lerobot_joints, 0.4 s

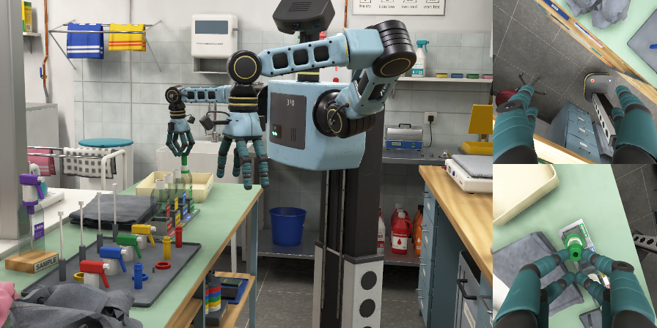R joints 86 116 -89 70 -92 90 15, 151 -739 244, -9 -3 -100, -50 87 2, 14, tips 19 -14 131, 19 16 131, -19 7 128, -19 -7 129. L joints -14 126 14 105 -56 79 -69, 427 367 363, 0 0 -100, 0 -100 0, 112, tips 19 66 131, 19 -66 131, -19 -66 131, -19 66 131. Torso joints 839. Base. Camera 979 1504 599, -44 -88 -16, -90 44 2
{"right_j1.pos": 86.0, "right_j2.pos": 115.7, "right_j3.pos": -89.3, "right_j4.pos": 70.5, "right_j5.pos": -92.3, "right_j6.pos": 90.1, "right_j7.pos": 14.9, "right_grip.pos": 12, "right_thumb_x.pos": 18.9, "right_thumb_y.pos": -14.0, "right_thumb_z.pos": 130.7, "right_index_x.pos": 18.6, "right_index_y.pos": 16.0, "right_index_z.pos": 130.8, "right_middle_x.pos": -18.6, "right_middle_y.pos": 7.1, "right_middle_z.pos": 128.4, "right_ring_x.pos": -18.6, "right_ring_y.pos": -6.8, "right_ring_z.pos": 128.5, "left_j1.pos": -13.9, "left_j2.pos": 126.4, "left_j3.pos": 14.2, "left_j4.pos": 104.7, "left_j5.pos": -56.1, "left_j6.pos": 79.3, "left_j7.pos": -69.4, "left_grip.pos": 100, "left_thumb_x.pos": 18.6, "left_thumb_y.pos": 66.1, "left_thumb_z.pos": 131.0, "left_index_x.pos": 18.6, "left_index_y.pos": -66.1, "left_index_z.pos": 131.0, "left_middle_x.pos": -18.6, "left_middle_y.pos": -66.1, "left_middle_z.pos": 131.0, "left_ring_x.pos": -18.6, "left_ring_y.pos": 66.1, "left_ring_z.pos": 131.0, "t1.pos": 839.2, "forward.pos": 0.0, "left.pos": 0.0, "turn_left.pos": 0.0}

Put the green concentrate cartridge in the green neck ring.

{"right_j1.pos": 86.5, "right_j2.pos": 113.6, "right_j3.pos": -95.4, "right_j4.pos": 66.3, "right_j5.pos": -89.0, "right_j6.pos": 85.4, "right_j7.pos": 26.7, "right_grip.pos": 0, "right_thumb_x.pos": 18.9, "right_thumb_y.pos": -7.5, "right_thumb_z.pos": 128.6, "right_index_x.pos": 18.6, "right_index_y.pos": 5.7, "right_index_z.pos": 127.5, "right_middle_x.pos": -18.6, "right_middle_y.pos": 5.3, "right_middle_z.pos": 127.7, "right_ring_x.pos": -18.6, "right_ring_y.pos": -5.0, "right_ring_z.pos": 127.8, "left_j1.pos": -13.8, "left_j2.pos": 126.4, "left_j3.pos": 14.1, "left_j4.pos": 104.8, "left_j5.pos": -56.1, "left_j6.pos": 79.3, "left_j7.pos": -69.4, "left_grip.pos": 100, "left_thumb_x.pos": 18.6, "left_thumb_y.pos": 66.1, "left_thumb_z.pos": 131.0, "left_index_x.pos": 18.6, "left_index_y.pos": -66.1, "left_index_z.pos": 131.0, "left_middle_x.pos": -18.6, "left_middle_y.pos": -66.1, "left_middle_z.pos": 131.0, "left_ring_x.pos": -18.6, "left_ring_y.pos": 66.1, "left_ring_z.pos": 131.0, "t1.pos": 839.0, "forward.pos": 0.0, "left.pos": 0.0, "turn_left.pos": 0.0}
